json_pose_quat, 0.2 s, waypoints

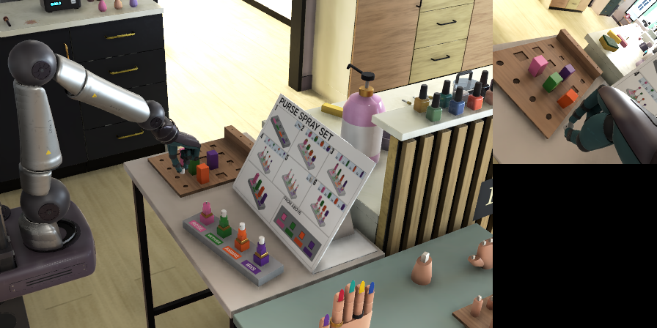R 459 112 102, -1 -1 -100, 95 33 -1, 2, tips 15 34 125, 16 57 126, 6 44 66, -10 41 59, -22 40 53. Base. Camera -84 -1344 1033, 39 76 -51, 89 -45 1
{"arm": {"position": [0.459, 0.112, 0.102], "rotation": [0.002, -0.581, -0.814, 0.005], "gripper": 0.002, "thumb": [0.015, 0.034, 0.125], "index": [0.016, 0.057, 0.126], "middle": [0.006, 0.044, 0.066], "ring": [-0.010, 0.041, 0.059], "little": [-0.022, 0.040, 0.053]}, "base": [0.000, 0.000, 0.000]}

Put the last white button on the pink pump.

{"arm": {"position": [0.460, 0.085, 0.107], "rotation": [0.002, -0.508, -0.862, 0.001], "gripper": 0.000, "thumb": [0.016, 0.041, 0.123], "index": [0.017, 0.051, 0.124], "middle": [0.006, 0.043, 0.066]}}
